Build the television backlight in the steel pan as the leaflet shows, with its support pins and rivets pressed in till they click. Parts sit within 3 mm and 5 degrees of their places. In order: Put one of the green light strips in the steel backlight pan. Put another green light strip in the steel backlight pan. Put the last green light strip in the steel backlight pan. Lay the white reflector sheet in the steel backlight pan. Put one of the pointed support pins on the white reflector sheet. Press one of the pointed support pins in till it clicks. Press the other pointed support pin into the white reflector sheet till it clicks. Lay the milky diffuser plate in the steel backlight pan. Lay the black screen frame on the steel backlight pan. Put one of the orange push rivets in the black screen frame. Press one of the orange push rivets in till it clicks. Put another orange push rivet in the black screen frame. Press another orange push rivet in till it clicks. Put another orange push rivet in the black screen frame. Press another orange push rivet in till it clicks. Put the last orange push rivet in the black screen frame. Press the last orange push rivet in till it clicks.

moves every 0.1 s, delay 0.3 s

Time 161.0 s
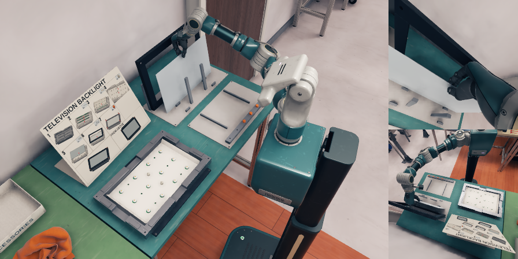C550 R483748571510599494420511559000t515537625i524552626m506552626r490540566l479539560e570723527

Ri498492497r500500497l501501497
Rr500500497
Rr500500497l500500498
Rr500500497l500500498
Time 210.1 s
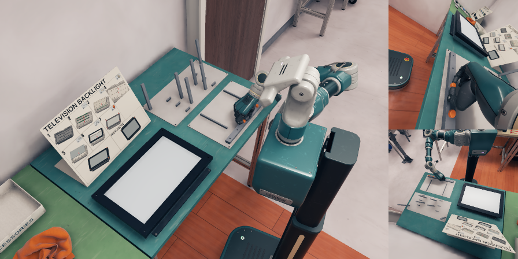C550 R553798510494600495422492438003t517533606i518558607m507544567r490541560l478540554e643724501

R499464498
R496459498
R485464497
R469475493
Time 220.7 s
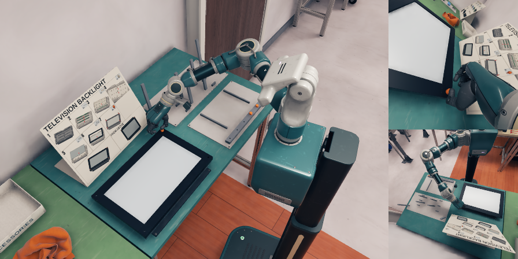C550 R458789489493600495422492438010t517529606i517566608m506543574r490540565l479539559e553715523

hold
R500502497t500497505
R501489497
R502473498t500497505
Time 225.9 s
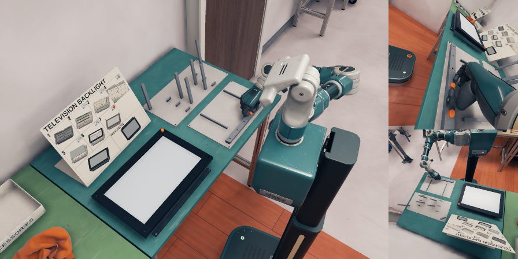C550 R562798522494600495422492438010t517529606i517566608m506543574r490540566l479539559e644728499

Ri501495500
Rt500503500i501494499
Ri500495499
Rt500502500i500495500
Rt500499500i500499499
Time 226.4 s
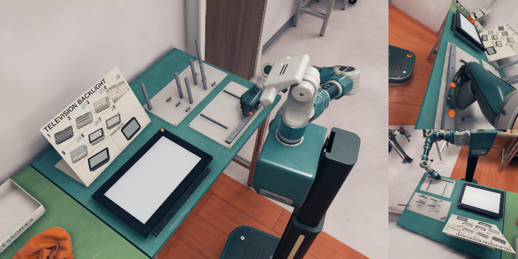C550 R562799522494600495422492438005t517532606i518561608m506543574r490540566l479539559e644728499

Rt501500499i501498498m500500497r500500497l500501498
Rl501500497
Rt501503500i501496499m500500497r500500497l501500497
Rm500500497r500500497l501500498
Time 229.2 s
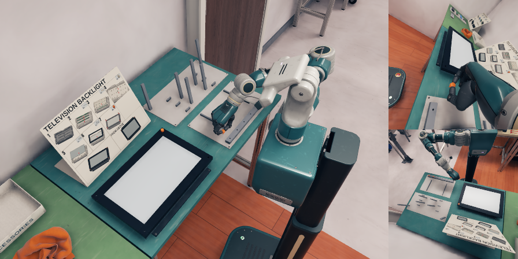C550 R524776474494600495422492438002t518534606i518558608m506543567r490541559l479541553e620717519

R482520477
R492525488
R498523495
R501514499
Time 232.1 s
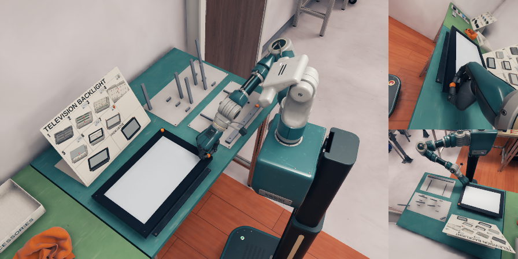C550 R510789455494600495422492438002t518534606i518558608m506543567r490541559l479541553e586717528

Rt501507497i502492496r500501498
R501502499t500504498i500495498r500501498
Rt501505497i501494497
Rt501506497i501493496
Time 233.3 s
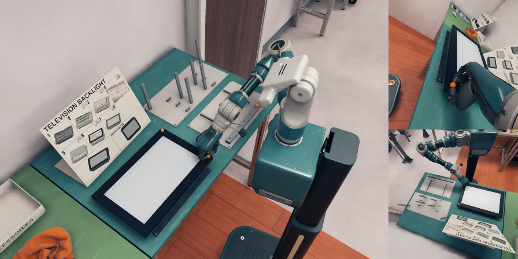C550 R510791455494600495422492438005t517533606i518559608m506545563r490543556l478542551e586718528

Rm500498507r500498506l500499504
Rt500497500m500499507r500499504l500499502
R501500498i500500499m500500505l501498504
R501495498m500501503r500500502
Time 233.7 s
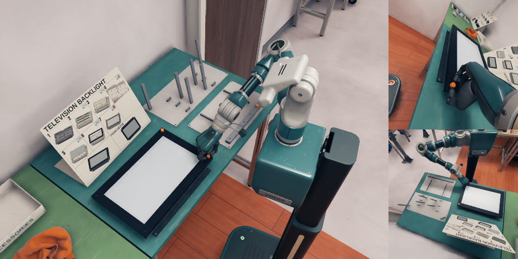C550 R510791455494600495422492438012t517527606i517565608m506544567r490542558l478541553e586718528

R499489497t500501500m500500502r500500502l501499504
R494491493t500503500r500500502l500500502
R491498490m500500501r500500502
R492506491r500500502l500500501
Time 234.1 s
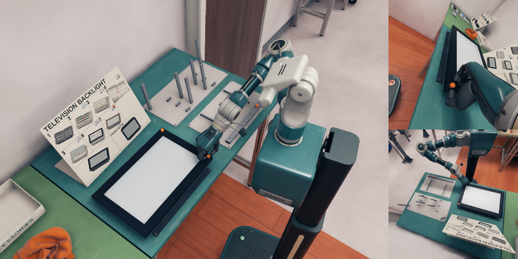C550 R510790455494600495422492438014t517526606i517565608m506544573r490541563l479539558e586718528

R496511495
R500512498
R501515498t501501501
R500514498
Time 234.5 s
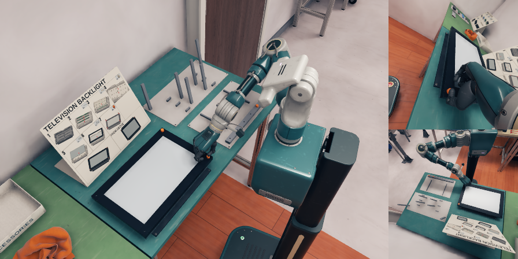C550 R507789453494600495422492438011t517528606i517565607m506543574r490541565l478539560e581718528

hold
Rt502498505
Rt502497506
R498509497t503497507
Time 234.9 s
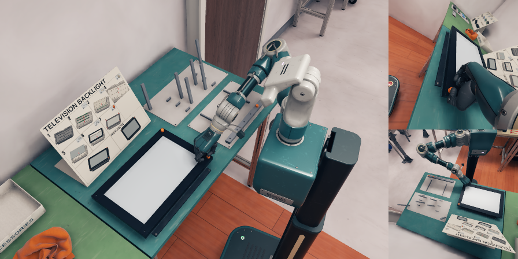C550 R508790453494600495422492438008t516531601i517565607m506543574r490541566l478539560e581718528

R498499498t503496507
R499486499t503496507
R502470500t503496506
R507459505t500499501
R518466518t499501498
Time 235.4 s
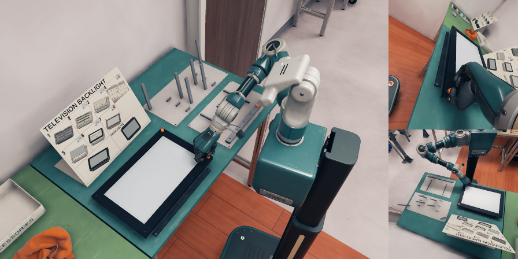C550 R507789453494600495422492438009t517530605i517565607m506543574r490541566l478539560e580718528

R528481532t498502497
R535493541
R536498543
R536501543
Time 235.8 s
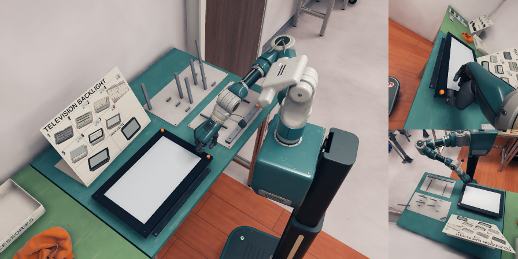C550 R510776456493600495422492438012t519527609i517565607m506543574r490541566l478539560e591713528

R536502543e559515465
R536502544e552517464
R536501545e543518465
R537501545e534514468
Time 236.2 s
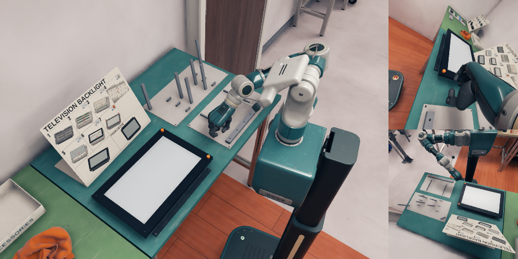C550 R526774476493600495422491439011t517528607i517565607m506543574r490541566l478539560e627719515

R537501545e527511472
R537502546e520508477
R536502546e514505483
R536501546e509504488
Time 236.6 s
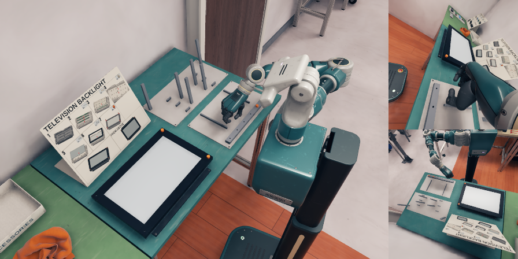C550 R539774493493600495422491439011t517528607i517565607m506543574r490541566l478539560e640724505

R536501546e506503492
R536501547e503502496
R535503545e499501501
R530511539
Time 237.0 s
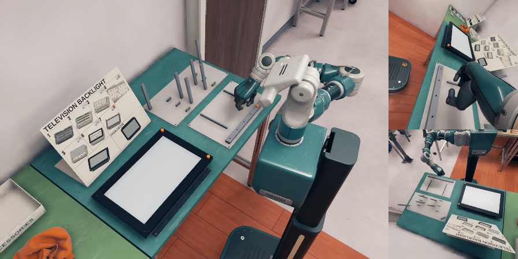C550 R553774511493600495422491439011t517528607i517565607m506543574r490541566l478539560e647727496

R524521530
R514530517
R505535506
R500533501
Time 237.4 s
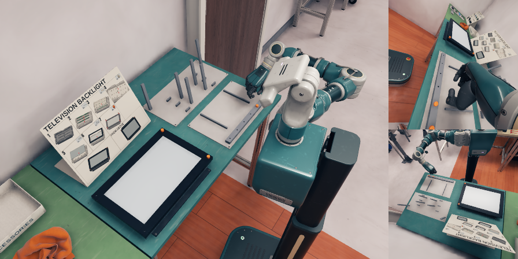C550 R567775529493600495422491439011t517528607i517565607m506543574r490541566l478539560e647728495

R499527500
R499516499
hold
hold
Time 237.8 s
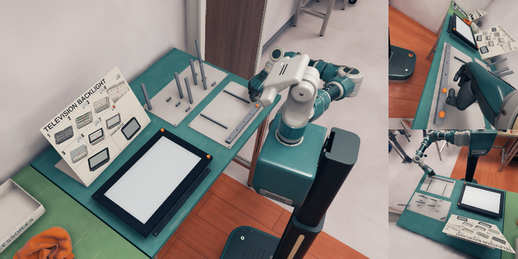C550 R571788534494600495422492439011t517528607i517565607m506543574r490541566l478539560e646728497

hold
hold
hold
hold
R499501500
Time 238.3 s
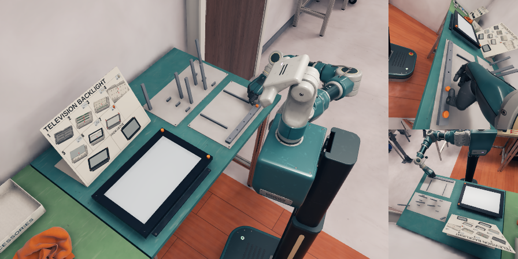C550 R571792534494600495421492439011t517528607i517565607m506543574r490541566l478539560e645728498

hold
hold
R499500499
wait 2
R500507499e499505500
R501512500
R501514500
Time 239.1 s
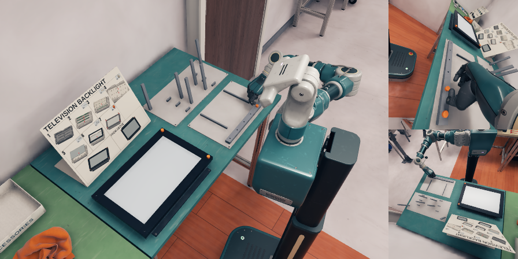C550 R571792534494600495421492439011t517528607i517565607m506543574r490541566l478539560e645728498

R500512499
R499511499
R499509499
hold
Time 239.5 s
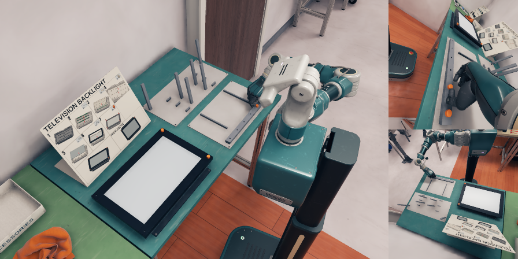C550 R571796534494600495422492438011t517528607i517565607m506543574r490541566l478539560e645729498

R500502499
hold
hold
Rt500504500i500495500
hold
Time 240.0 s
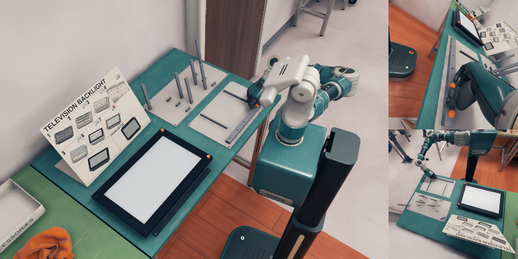C550 R571798534494600495422493438010t517529606i517565607m506543574r490541566l478539560e644730499

hold
Rt500502500i500495500
hold
Ri501495500
Rt501500500i500499499
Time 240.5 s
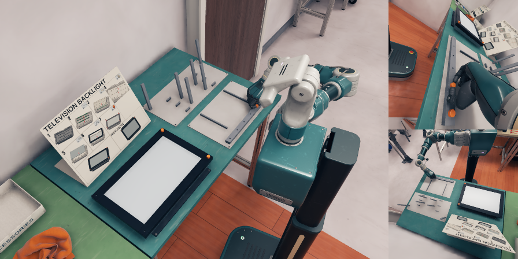C550 R571799534494600495421493438004t517533606i518561608m506543574r490541566l478539560e644730499

Rt501501499i501498498m500500497r500500498l501500497
Ri500499498r500500497
Rt500503499i500496499m500500497
Rm500500497r500500497l500500497
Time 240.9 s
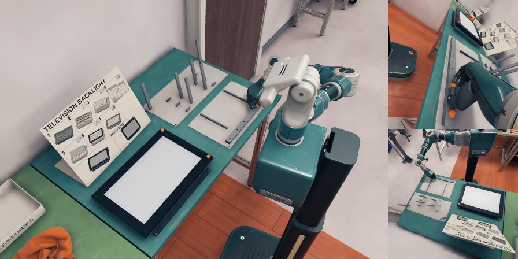C550 R571799534494600495421493439003t517533606i518558608m506543574r490541566l478539560e644730499

Rm500500497r500500497
Rm500500497l500501498
R499497499m500500497r500501498
R499490499
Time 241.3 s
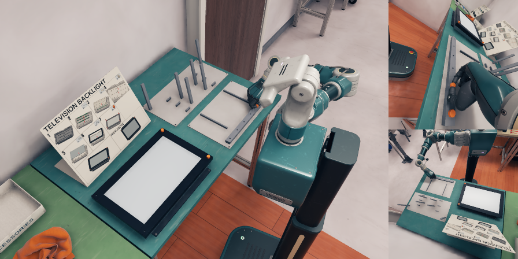C550 R571799534494600495421493439002t518533606i518558608m506544570r490541562l479539556e644730499

R500480499
R500470499
R499462498
R496458496
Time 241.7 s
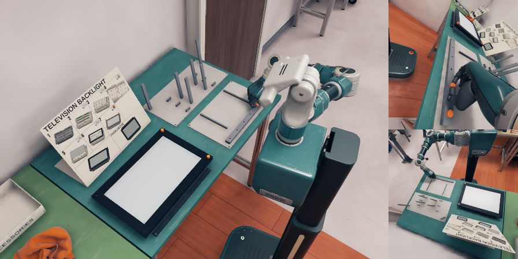C550 R571796534494600495421492439002t518534606i518558608m506544566r490541559l479540554e644729498

R487463489e500499500
R473475479
R462487470
R457496465
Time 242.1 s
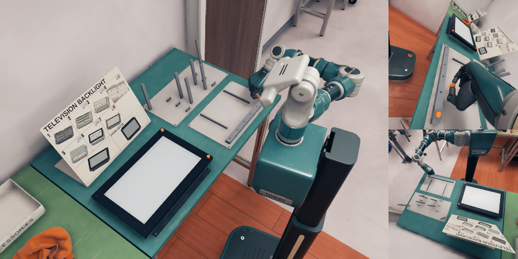C550 R570780533494600496421493439002t518534606i518558608m506544566r490541559l479540554e646727497

R456500464
R455501464e484495518
R455501465e481496520
R455501465e478494522
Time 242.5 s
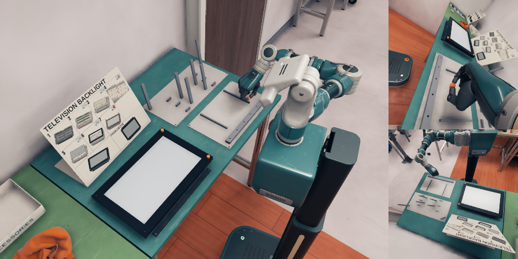C550 R555775521494600495422493438002t518534606i518558608m506544566r490541559l479540554e644726499

R455501464e474491524
R455501464
R455501464
R455501464
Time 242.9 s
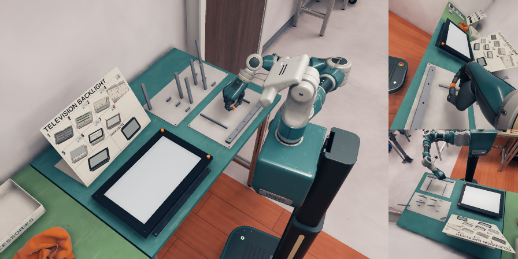C550 R537775507494600495422493438002t518534606i518558608m506544566r490541559l479540554e637723507

R456501463
R456501463
R458501461
R459501460e443484515
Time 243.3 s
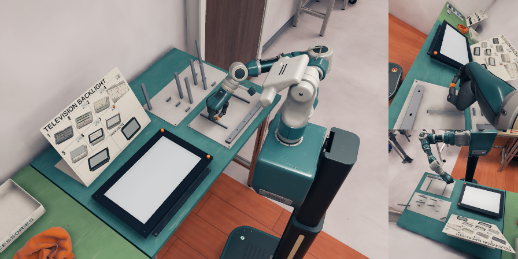C550 R517775491494600495422493438002t518534606i518558608m506544566r490541559l479540554e616716521

R461500458e440484511
R463500457
R466501455
R467501453
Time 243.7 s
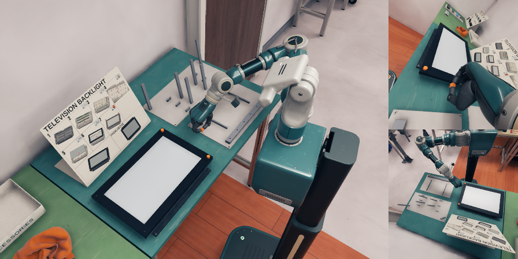C550 R502775477494600495422492438002t518534606i518558608m506544566r490541559l479540554e598712527

R469500452
R471501450
R473501449e442496485
R475501448
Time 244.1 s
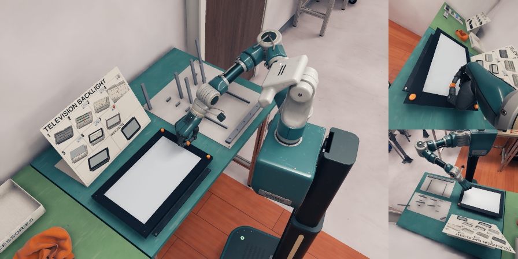C550 R488775458494600495422492438002t518534606i518558608m506544566r490541559l479540554e572707528

R477500448
R478501448
R478500447
R478500447e452503465
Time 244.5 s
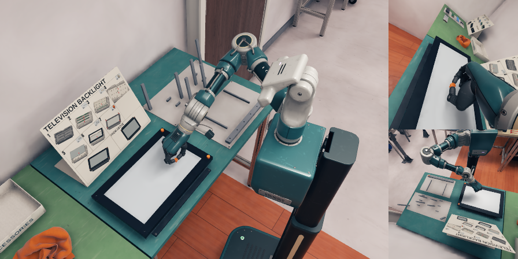C550 R476775435494600495422492438002t518534606i518558608m506544566r490541559l479540554e542707518

R478501447e456501464
R478501447
R478501447
R479501447
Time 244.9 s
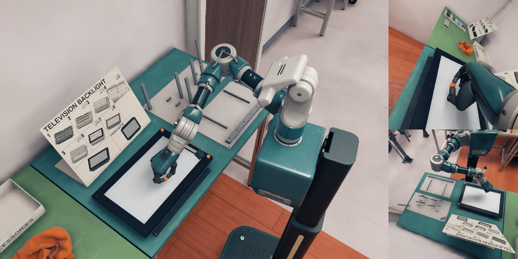C550 R468775416494600495422492438002t518534606i518558608m506544566r490541559l479540554e527710509

R478500448e469502455
R478501447e472499452
R481506453
R485514462
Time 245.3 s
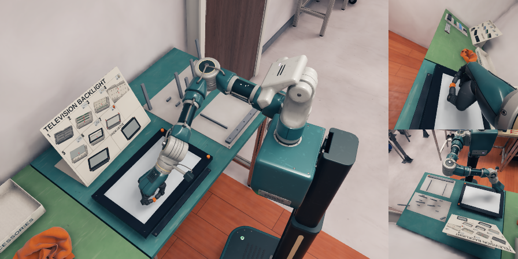C550 R459775395494600495422492438002t518534606i518558608m506544566r490541559l479540554e511712491

R490519477
R496523490e499534493
R500519498e503535501
R502511501500500500500
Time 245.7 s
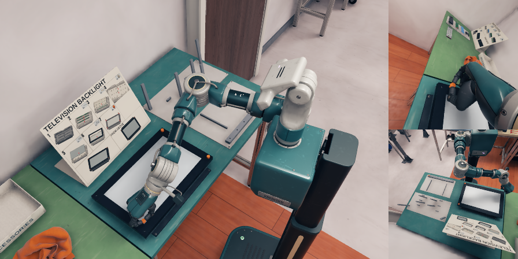C550 R452778377494600495422492438002t518534606i518558608m506544566r490541559l479540554e501714473

hold
hold
R501500499500500501500
hold
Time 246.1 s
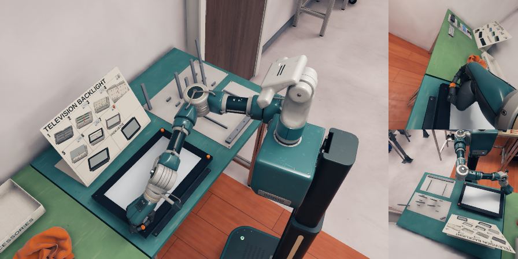C550 R451784376494600495422492438002t518534606i518558608m506544566r490541559l479540554e501725471

hold
hold
hold
R501501500
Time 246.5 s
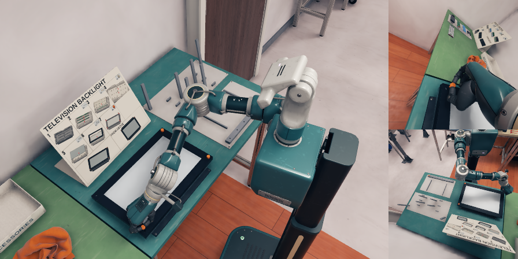C550 R451784376493600495422492438002t518534606i518558608m506544566r490541559l479540554e501725471

hold
R502501500
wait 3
R501503499e500503499
R501506498e501509499
R501507498t499502499i501496497l500501499e502513500
R501507498e502513499
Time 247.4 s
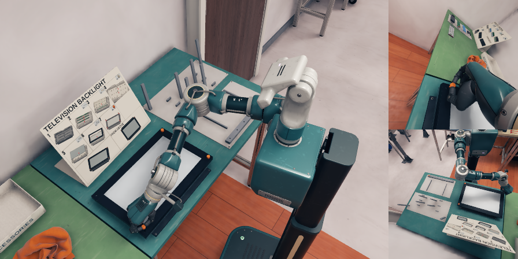C550 R452784376493600495422492438002t518534606i518558608m506544566r490541559l479540554e502725471

R501506499e503513501
R501506499e503512501
R501507500e503512500
R501506500e503511500
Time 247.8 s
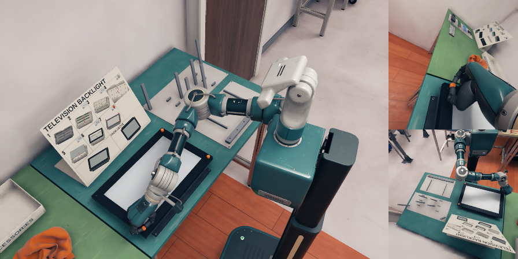C550 R452786376494600495422492438002t517534606i518558608m506544566r490541559l478541554e502730471

R501504499e502507500
hold
R501501499
hold
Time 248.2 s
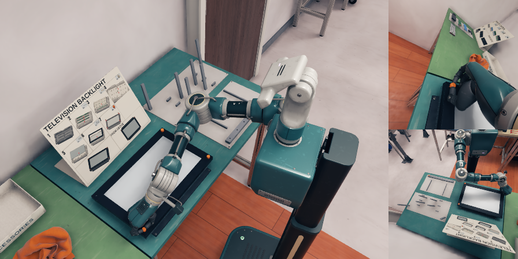C550 R452789376494600495422492438002t517534606i518558608m506544566r490541559l478541553e504736471

Rt501503499
R501503500t501506497i501493496m500501500
R501505500t501508496i502491495m500501499r500501498l500500499
R500506499t501509496m500501498l500501498
R500505499i502490495m500501498r500501498
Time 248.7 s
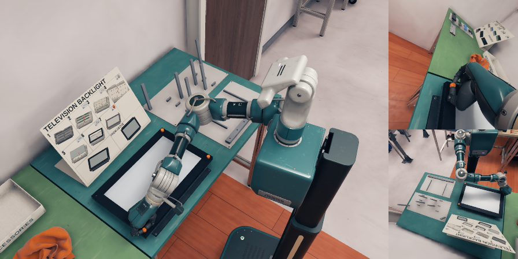C550 R452789376493600495422492438002t517534606i518558608m506544566r490541559l478541553e504737471

Rm500500498
Rr499501499
hold
hold
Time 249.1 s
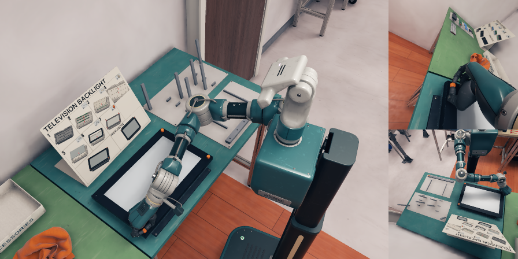C550 R452791376493600495422492438002t517534606i519558608m506545564r490542557l478542552e504738471

Rt501505498i501495498
Rt499500500i500499500r501500500
Rt500499500i500501500
Rt500498500i500502499
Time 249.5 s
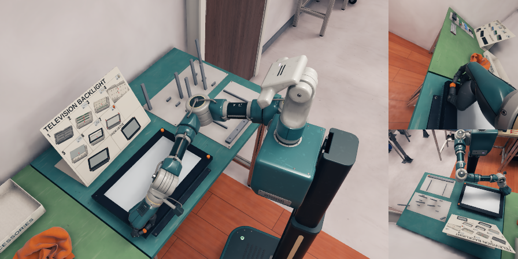C550 R452791376493600495422492438002t517534606i519558608m506545563r489543556l478542552e504738471

Rt500497501i500502500
Rt500496501i499503500
Rt500496500i499505500m500499504r500498503l501498502
Rm500500506r499499504l500499503
